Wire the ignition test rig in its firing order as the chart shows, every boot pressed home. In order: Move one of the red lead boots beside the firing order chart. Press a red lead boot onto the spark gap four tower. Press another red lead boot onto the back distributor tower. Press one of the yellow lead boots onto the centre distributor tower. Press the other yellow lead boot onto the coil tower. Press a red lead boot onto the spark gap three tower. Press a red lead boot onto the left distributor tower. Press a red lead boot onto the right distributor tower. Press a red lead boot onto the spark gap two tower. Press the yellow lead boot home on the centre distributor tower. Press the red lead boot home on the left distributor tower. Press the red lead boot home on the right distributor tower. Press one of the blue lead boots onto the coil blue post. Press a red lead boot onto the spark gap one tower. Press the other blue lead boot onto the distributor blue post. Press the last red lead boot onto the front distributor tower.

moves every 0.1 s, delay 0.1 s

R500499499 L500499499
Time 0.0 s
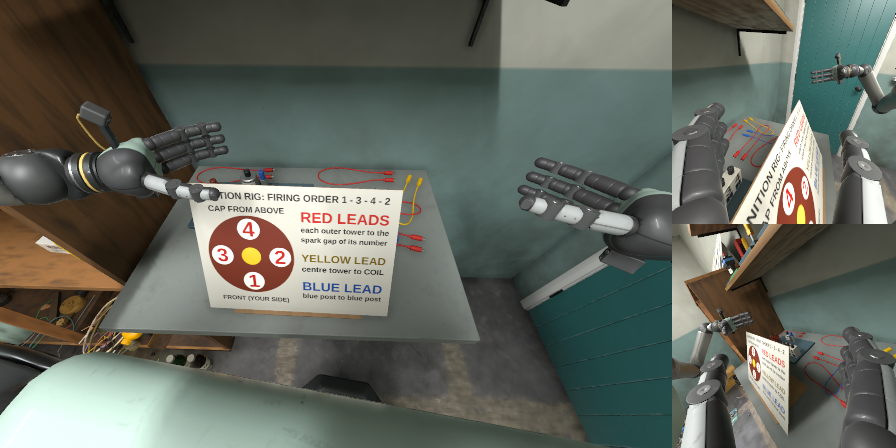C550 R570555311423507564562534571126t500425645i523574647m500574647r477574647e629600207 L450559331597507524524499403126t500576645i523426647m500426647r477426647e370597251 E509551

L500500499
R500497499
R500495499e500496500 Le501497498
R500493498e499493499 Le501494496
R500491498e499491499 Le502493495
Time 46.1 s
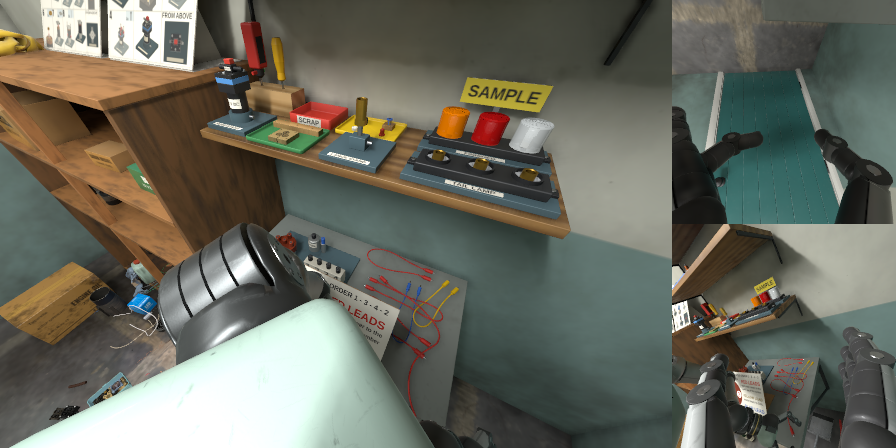C542 R606558224504507600594534494126t500425645i523574647m500574647r477574647e559603114 L574662253566574489536482591050t500541640i523397629m500473631r477398629e482626331 E561543

L512495536486484487500t500490491m500505500
L512493542485484488500t500491495m500505500
L511492545484485490500t500493498
L510491548483486493500t500494500
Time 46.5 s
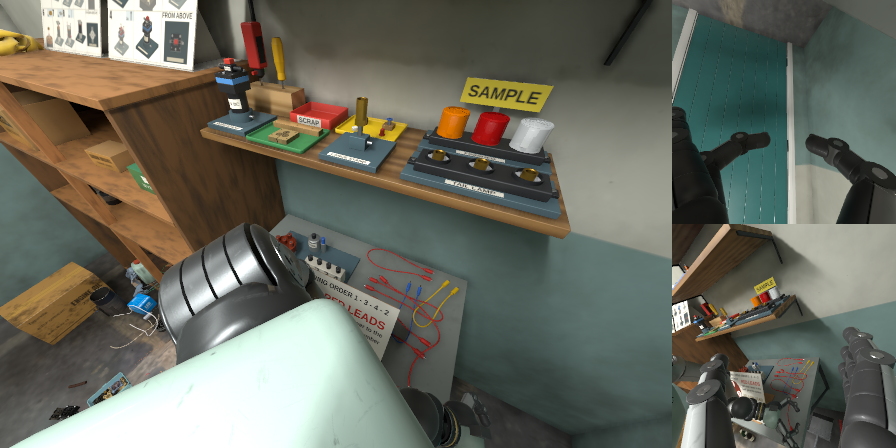C542 R606558224504507600594534494126t500425645i523574647m500574647r477574647e559603114 L580660269581558492511499599032t500530629i523397629m500480631r477398629e471621339 E561543

L509490548481487497500t500493501
L508489548480487501500e491467532
L506490549480487504500
L503491549480486507500
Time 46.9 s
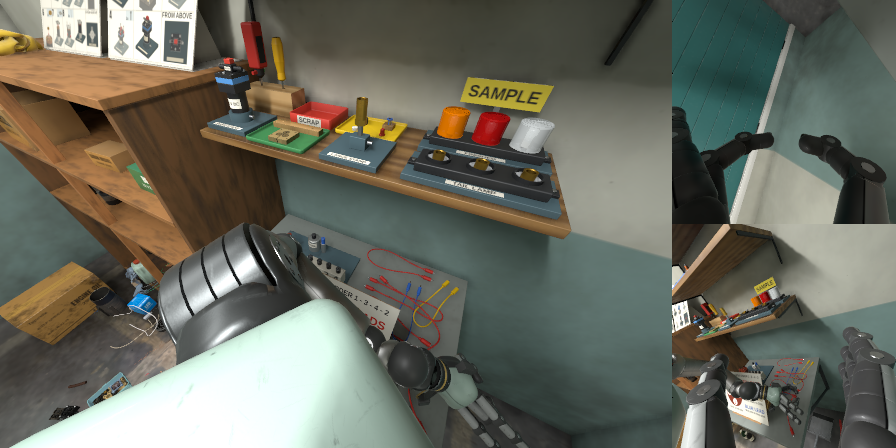C542 R606558223504507600594534494126t500425645i523574647m500574647r477574647e559603114 L585655290584554493491527596023t500523629i523397629m500482631r477398629e466607351 E561543

L500493550480485509500t500497498i500502502m500506497r500502502
L498494549481484509500t500500499i500499500m500499500r500499500
L494496548484482510500m500501499
L491498549485480511500t500499500m500497501
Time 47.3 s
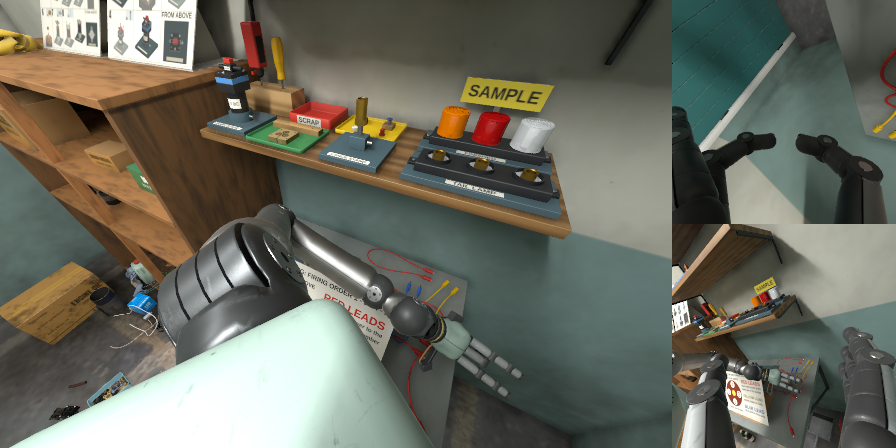C542 R606557223504507600594534494126t500425645i523574647m500574647r477574647e559603114 L585653311578562495466549580019t500521629i523397629m500484629r477397629e463594359 E561543

L488501547486479510500
L485504546488478510500
L482507544489478509500
L480510542490477509500t500499500e496486506
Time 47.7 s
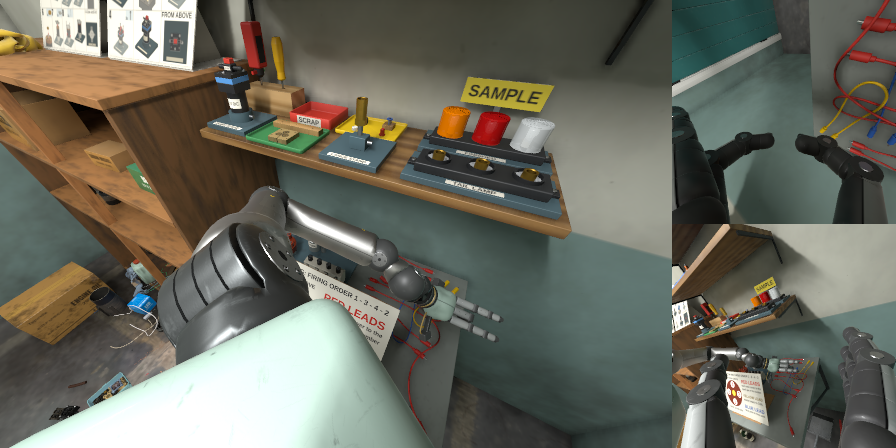C542 R606557223504507600594534494126t500425645i523574647m500574647r477574647e559603113 L579654332568573505437555554021t500521629i523398630m500482630r477399630e460587362 E561543

L477513541492476509500r500498498
L476515541493476508500
L475519540494476508500
L475520539496476509500
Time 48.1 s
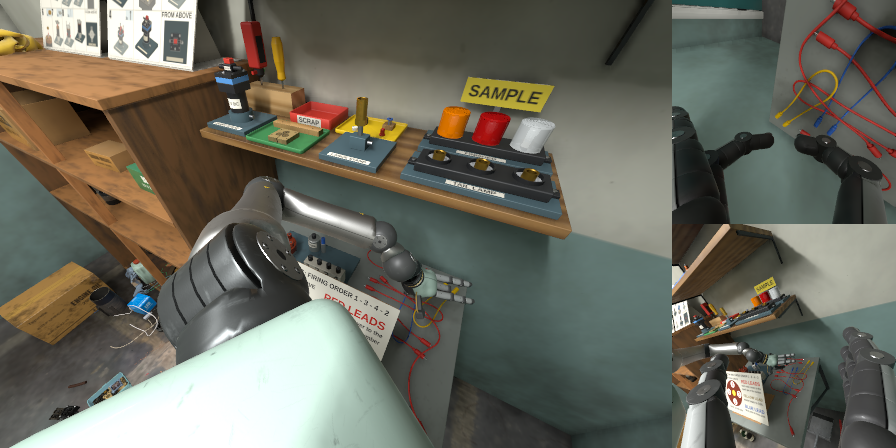C542 R606558223504507600594534494126t500425645i523574647m500574647r477574647e559603113 L569660350555582517417551521020t500520629i523398630m500482630r477399631e459583363 E561543

L475522538497476510500
L476523536497477511500
L478525536498477512500
L481526534499477512500
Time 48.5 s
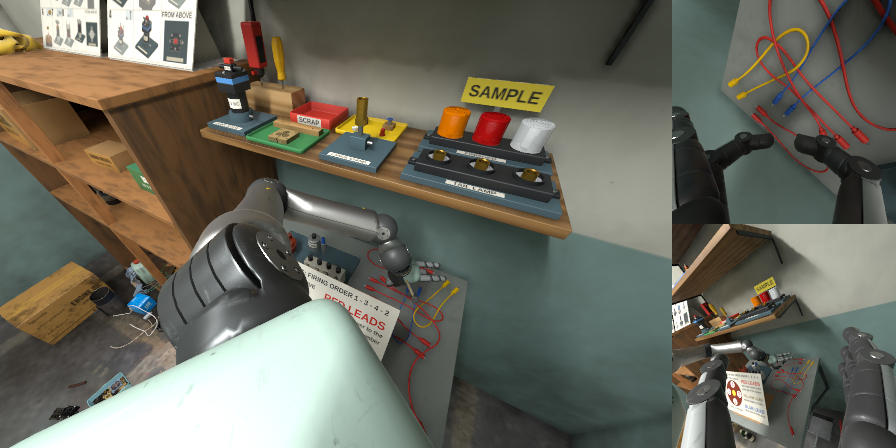C542 R606558223504507600594534494126t500425645i523574647m500574647r477574647e559603113 L558671367534590528409538487020t500520629i523398630m500482630r477399631e463587363 E561543

L484527531501478513500
L486527527501480513500
L490525521502482512500
L492524516503484511500
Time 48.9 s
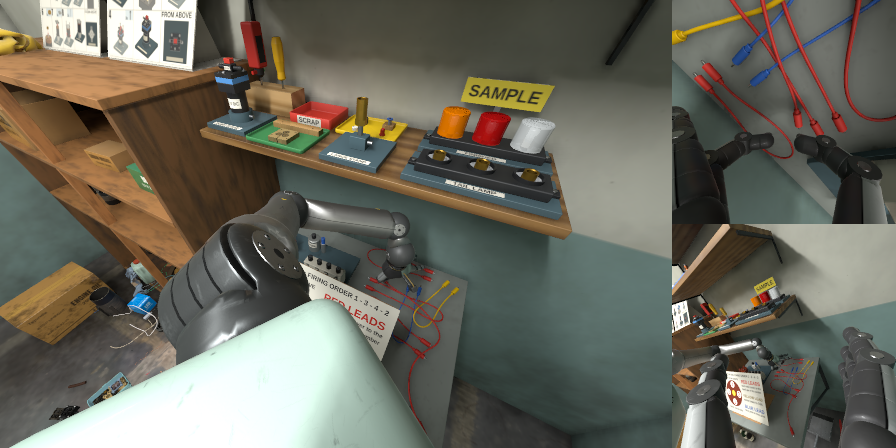C542 R606558223504507600594534494126t500425645i523574647m500574647r477574647e559603113 L551683380507594535412522458020t500520629i523398630m500482630r477399631e476595359 E561543

L494521512503487510500e537512490
L496517509503490509500
L497513506502493507500
L497509502501495504500
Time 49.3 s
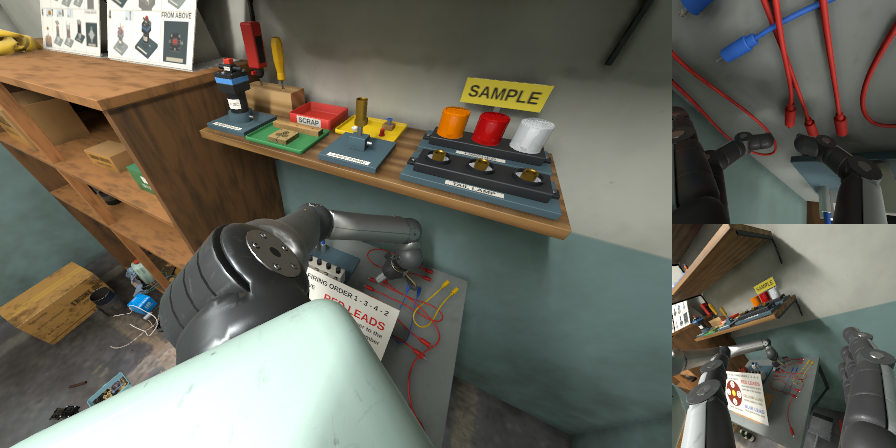C542 R606558223504507600594534494126t500425645i523574647m500574647r477574647e559603113 L548692386487592537419511443020t500520629i523398630m500482630r477399631e489600355 E561543

L498503501501497502500
hold
L499500500
hold
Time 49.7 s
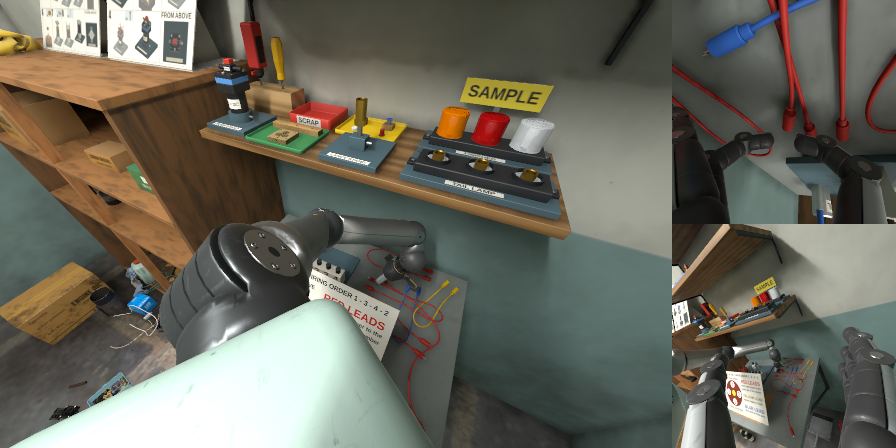C542 R606558223504507600594534494126t500425645i523574647m500574647r477574647e559603113 L548693386483591537420509440020t500520629i523398630m500482630r477399631e492600355 E561543

Lt500501500m500499500
L500499500t500505500m500495500
L501499500500499500500t500508500m500492500
L502499501t500511501m500489501
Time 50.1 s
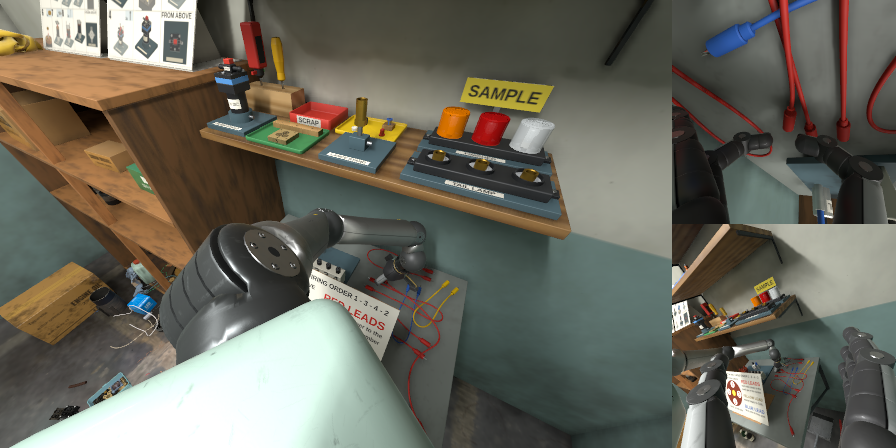C542 R606558223504507600594534494126t500425645i523574647m500574647r477574647e559603113 L548694386482591537421509440027t500523629i523398630m500478630r477399631e492600354 E561543

L502499501t500512502m500488502
L502498501t500512506m500488506
L503498502t500513510m500488510
L503498502t500511513m500493511
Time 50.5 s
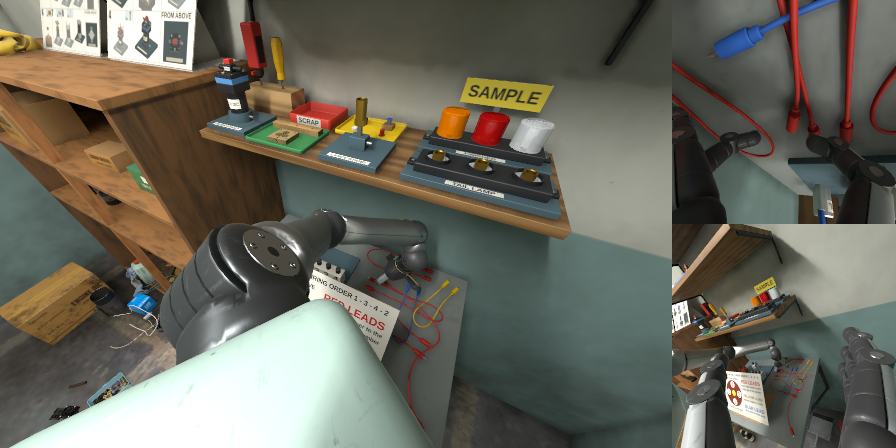C542 R606558223504507600594534494126t500425645i523574647m500574647r477574647e559603113 L550693387482591537421509440055t500536634i523398630m500464636r477399631e494600354 E561543

L503499502m500493509
L504499502
L504499502
L503498502
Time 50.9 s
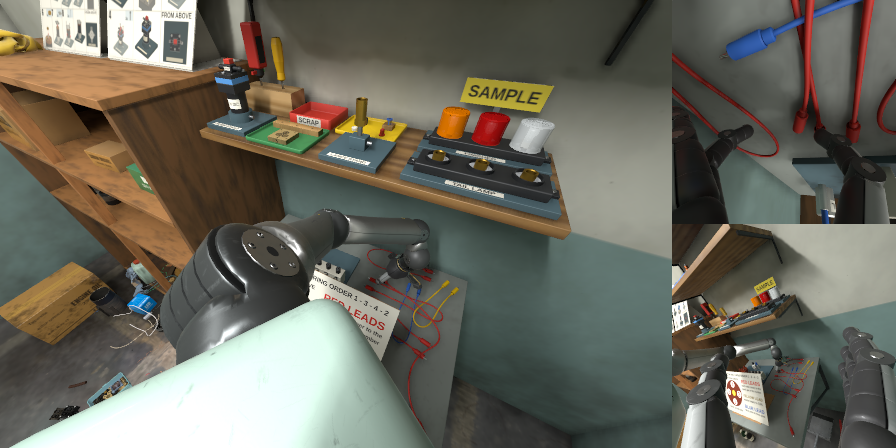C542 R606558223504507600594534494126t500425645i523574647m500574647r477574647e559603113 L551693388482591537421509439070t500544644i523398630m500457645r477399631e496600354 E561543

L503498501t500499499
L502499501
L502499502t500500499
L502498502
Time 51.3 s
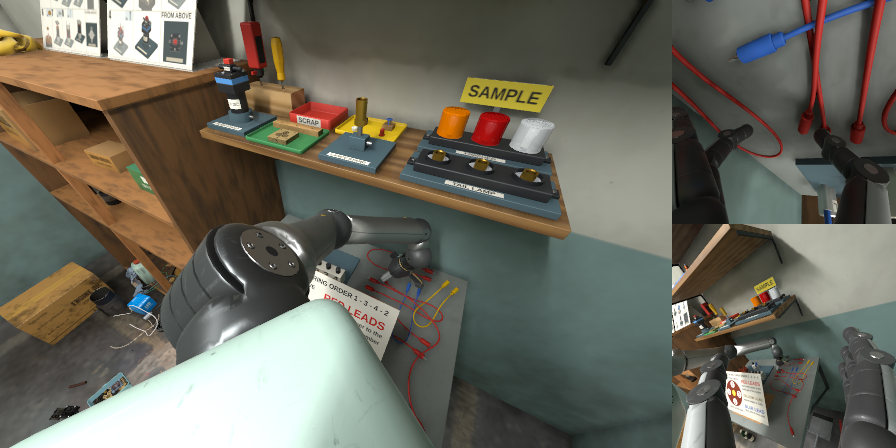C542 R606558223504507600594534494126t500425645i523574647m500574647r477574647e559603113 L553693389482591537421509439069t500544644i523398630m500457645r477399631e497600354 E561543

L502498501
hold
hold
hold
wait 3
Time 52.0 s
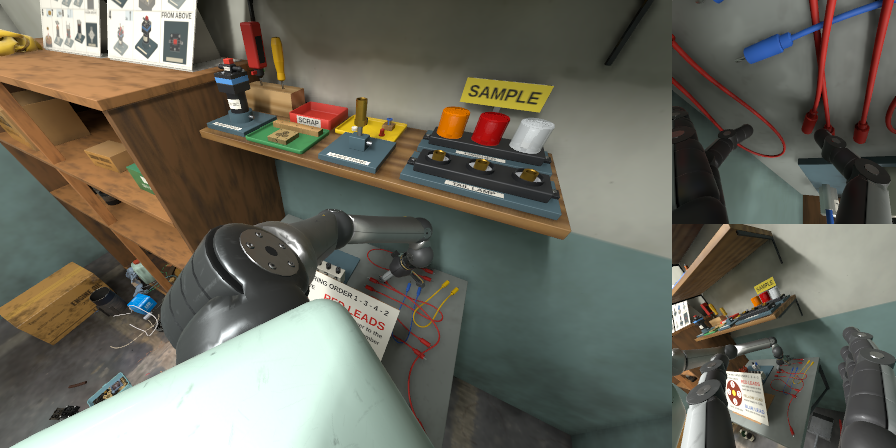C542 R606558223504507600594534494126t500425645i523574647m500574647r477574647e559603113 L554693389482591537421509440070t500544643i523398630m500457645r477399631e498600353 E561543

L499500499
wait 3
L499502499
L499505499
L499506499
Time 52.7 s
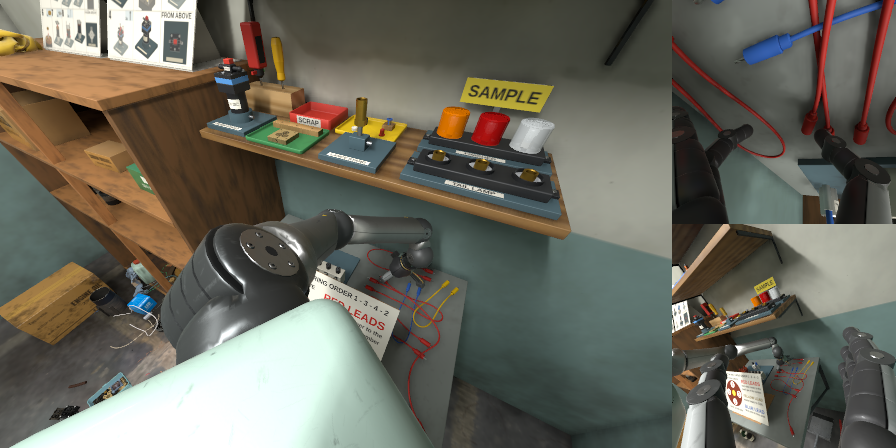C542 R606558223504507600594534494126t500425645i523574647m500574647r477574647e559603113 L554694389482591537421509440070t500544643i523398630m500457645r477399631e498600353 E561543

L500505500
L500503500
L500502500t500499498m500502498r500498498
L499502500t500495493m500506493
